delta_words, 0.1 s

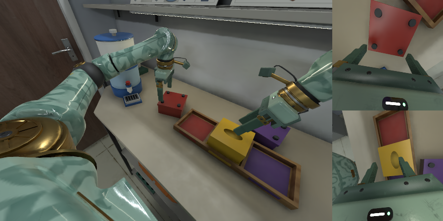R 230 277 231, -44 89 15, 65 20 74, 60. L -3 318 476, 0 100 -1, -34 0 -94, 110. Base. Head 42 43. Camera 415, 0 68 73, 100 0 0

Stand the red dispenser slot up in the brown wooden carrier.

R right 13 up 5 away 8 tipaway 2 cw 1 tipleft 10 L right 0 tipaway 0 B500500500 E499500
